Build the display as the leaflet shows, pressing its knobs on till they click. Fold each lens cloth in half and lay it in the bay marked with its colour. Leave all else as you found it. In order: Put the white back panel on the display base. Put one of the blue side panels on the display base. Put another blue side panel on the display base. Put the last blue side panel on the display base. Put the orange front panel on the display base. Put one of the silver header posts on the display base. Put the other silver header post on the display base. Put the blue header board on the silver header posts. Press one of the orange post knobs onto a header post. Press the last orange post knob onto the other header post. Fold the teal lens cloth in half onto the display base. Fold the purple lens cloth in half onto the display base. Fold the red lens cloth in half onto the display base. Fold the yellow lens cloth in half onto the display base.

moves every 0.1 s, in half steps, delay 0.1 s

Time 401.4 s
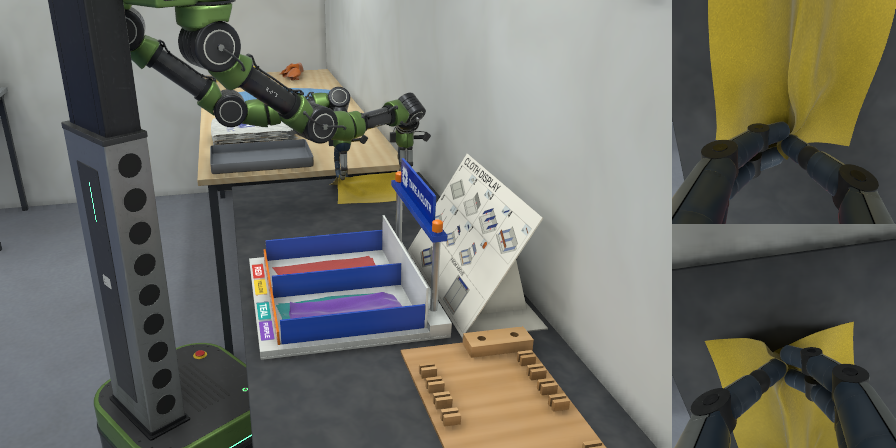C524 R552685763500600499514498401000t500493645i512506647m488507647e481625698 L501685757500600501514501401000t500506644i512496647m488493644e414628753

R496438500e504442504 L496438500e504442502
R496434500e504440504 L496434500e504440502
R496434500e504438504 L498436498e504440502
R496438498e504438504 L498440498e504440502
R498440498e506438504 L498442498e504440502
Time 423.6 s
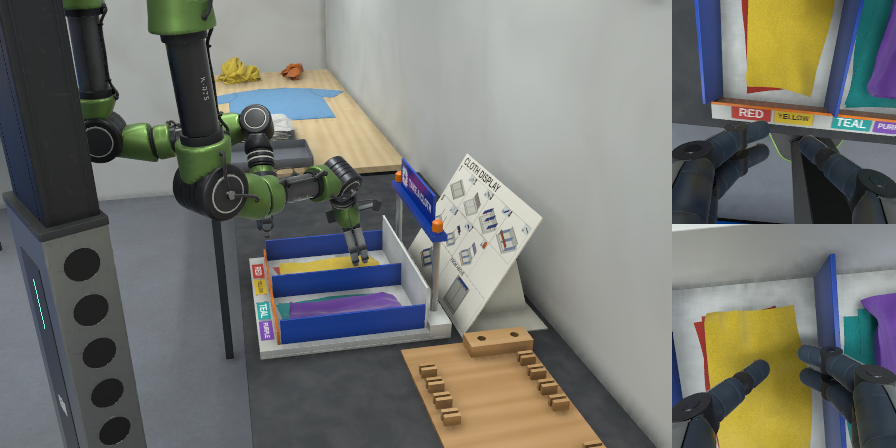C524 R509679602523597501517498401025t500479646i512520646m488521647e443605522 L456659599500600502518502402025t500522646i512479646m488480647e367605606

R494410496
R494408494
R496432496
R496462496
hold
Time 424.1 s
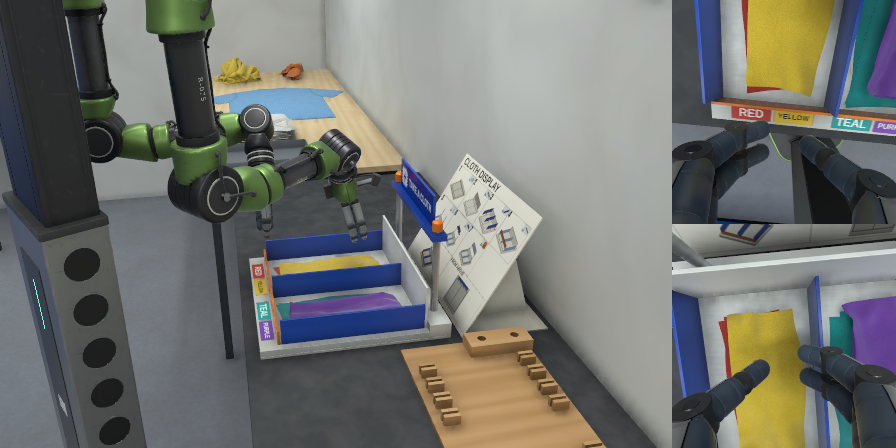C524 R508663602523597502517498401025t500479646i512520646m488521647e441605520 L456659599500600502518502402025t500522646i512479646m488480647e367605606

hold
hold
R498490492t500496500i500504500m500504500 L496494504t500504500i500496500m500495500
R497480482t500487500i500512500m500512500 L492486508t500512500i500488500m500487500
R497466468t500480500i500520500m500520500 L489478517t500520500i500480500m500479500
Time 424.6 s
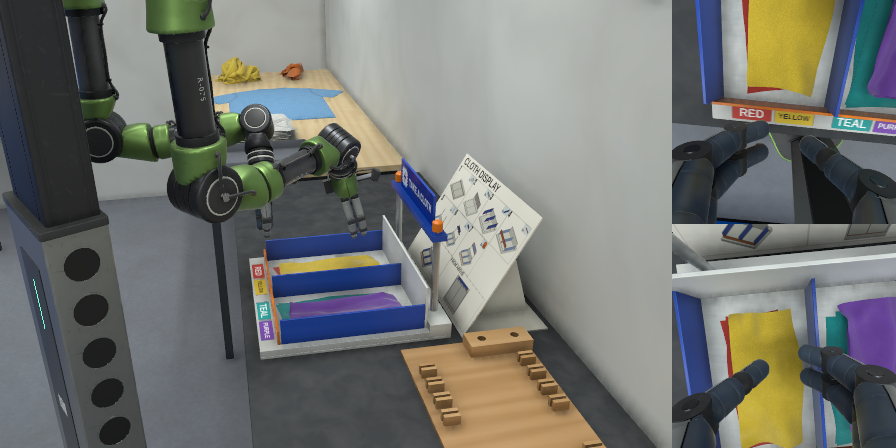C524 R508661601523597502517498401028t500477646i512522646m488522647e440605519 L456659599500600502518502402029t500524646i512478646m488478647e367605606

R496456456t500475500i500526500m500526500 L487472523t500525500i500474500m500474500
R496448452t500473500i500528500m500528500 L485468527t500527500i500472500m500472500
R496448450t500475500i500525500m500528500 L485466527t500527500i500475500m500472500
R496454456500500500500t500472499i500528499m500524500 L487470523t500525500i500477500m500474499
R497464466 L491476516m500483499
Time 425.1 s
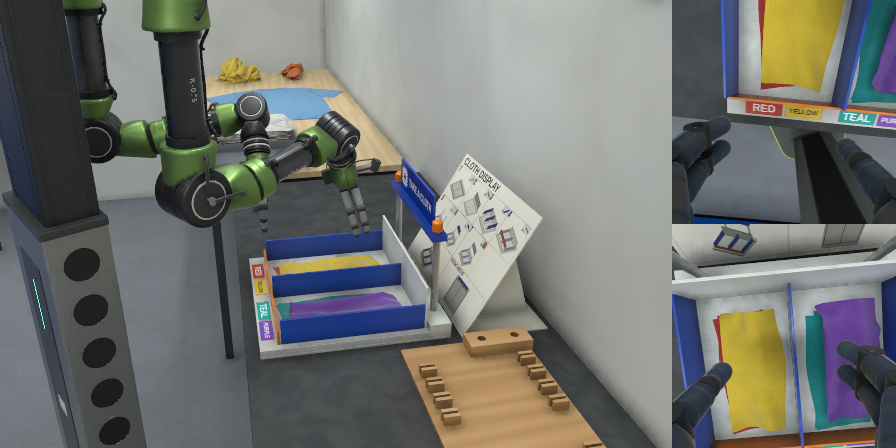C524 R508652593523597502517498401100t500441646i512558647m488559648e436605515 L454653604500600502518502402102t500561646i512442647m488440648e366605605

R497478478i500512499m500511499 L494484510t500510499i500489500m500490499
L496492504i500493499
hold
R498498498 Lt500501500
Li500499500
hold
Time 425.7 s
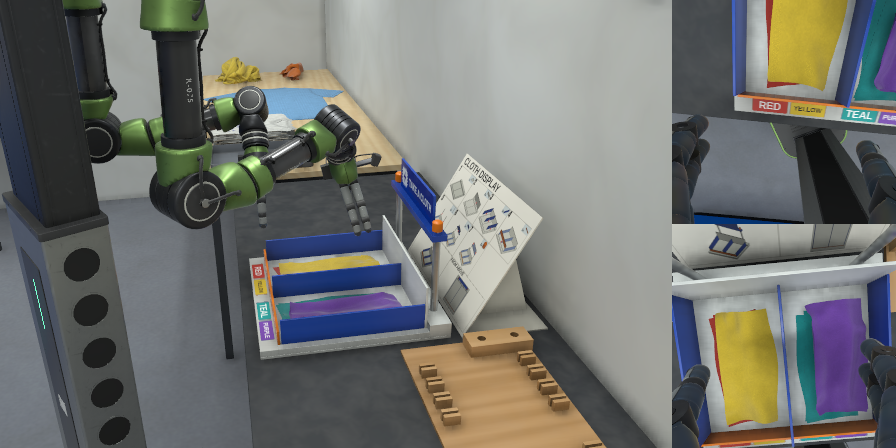C524 R508648589522597502517498401126t500424645i512574646m488574646e434605514 L453651606500600502518502402126t500575646i512426646m488426647e366605605

B497502500
B489506500
B478512500
B467518500
B458523500
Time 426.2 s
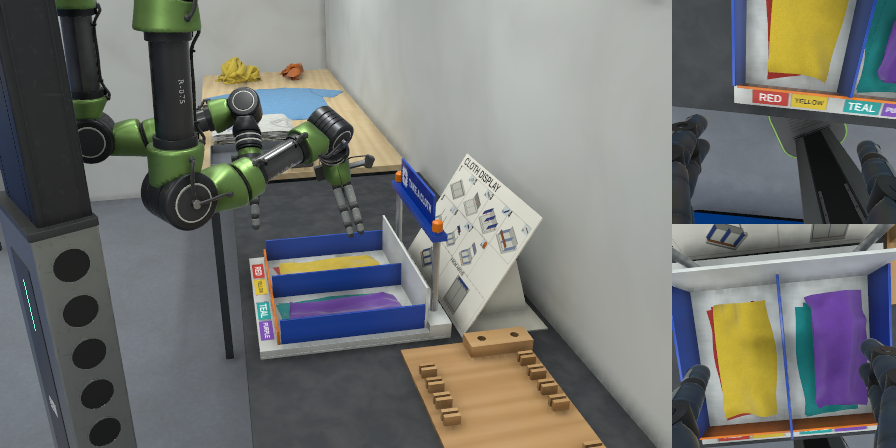C524 R502649588522598502517498401126t500424645i512574646m488574646e429605513 L447651605499600502518502402126t500575646i512426647m488426647e360605604

B450527500
B446529500
B445530500
B447529500
B451526500
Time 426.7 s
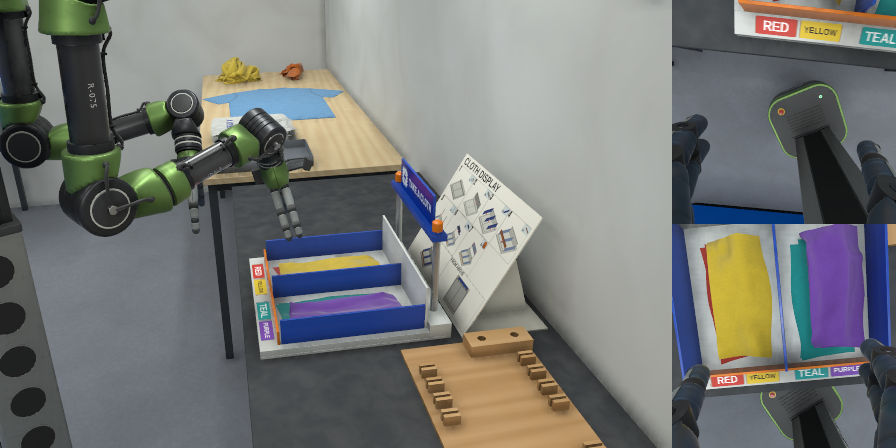C524 R468648583523597502517498401126t500424645i512574646m488574646e398605508 L413651600500600502518502402126t500575646i512426647m488426647e330605599

B458523500
B466518500
B476513500
B488507500
hold
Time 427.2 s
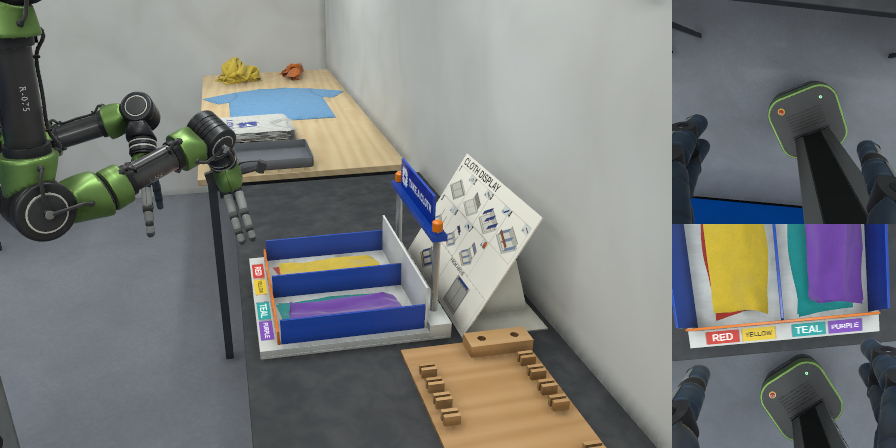C524 R446648579523597502517498401126t500424645i512574646m488574646e375605504 L392650596500600502518502402126t500575646i512426647m488426647e307605595

hold
hold
hold
hold
hold
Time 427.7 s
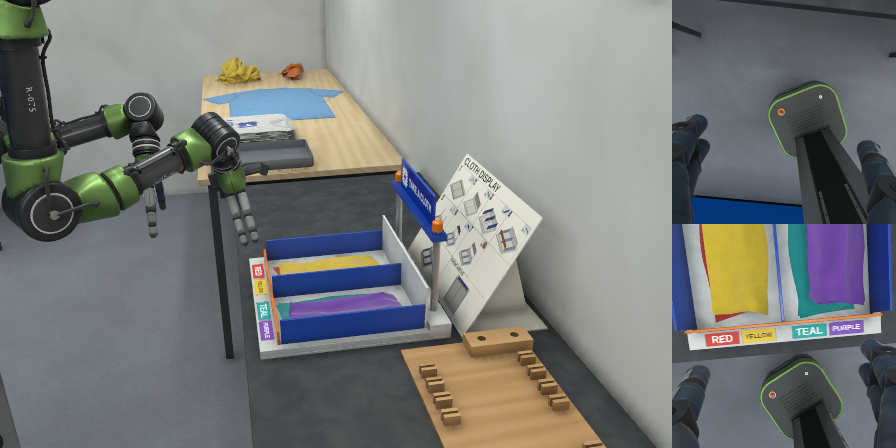C524 R448649580522597502517498401126t500424645i512574646m488574646e374605504 L394651597499600502518502402126t500575646i512426647m488426647e306605595

hold
hold
hold
hold
hold
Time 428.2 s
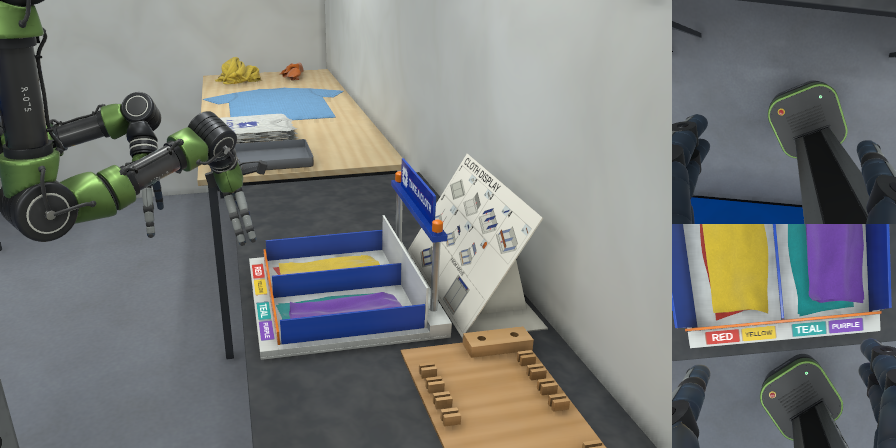C524 R448648579522597502517498401126t500424645i512574646m488574646e374605504 L393651596500600502518502402126t500575646i512426647m488426647e306605595

hold
hold
hold
hold
hold
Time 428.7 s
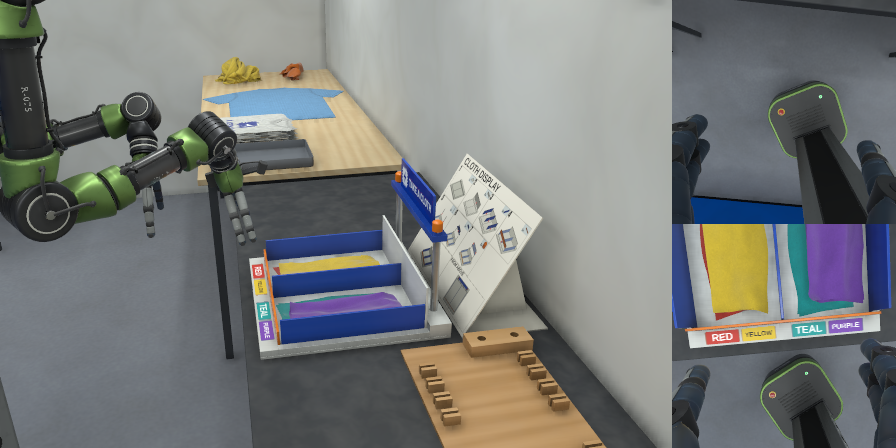C524 R447648579522597502517498401126t500424645i512574646m488574646e374605504 L393651596500600502518502402126t500575646i512426647m488426647e306605595

hold
hold
hold
hold
hold
